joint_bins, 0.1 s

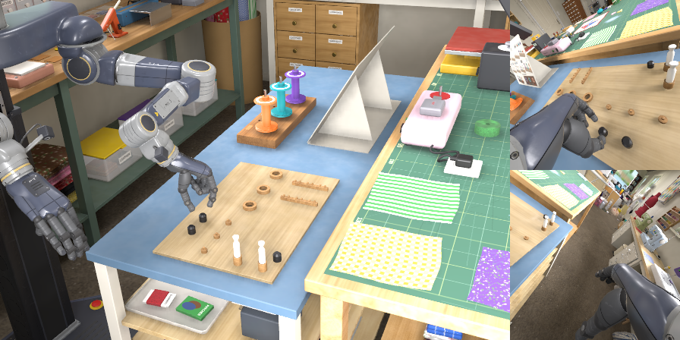R joints 43 49 -34 118 35 -115 18, 457 -258 173, 0 0 -100, 100 0 0, 96, tips 15 -12 123, 21 106 124, 4 106 125, -13 107 122, -28 104 102. L joints 24 78 -95 100 42 -103 128, 504 109 56, 14 -11 -98, -62 -79 0, 17, tips 15 -25 124, 15 -69 125, 6 -43 75, -10 -40 66, -21 -39 59. Torso joints 527. Base. Camera 1282 -827 808, -48 73 -48, 85 53 -5

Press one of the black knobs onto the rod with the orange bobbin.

128 128 128 128 128 128 128 255 128 128 128 128 128 128 128 128 128 128 128 128 128 128 128 128 128 128 128 128 128 128 44 128 128 128 128 128 128 128 128 128 128 128 128 128 128 128 128 128 128 128
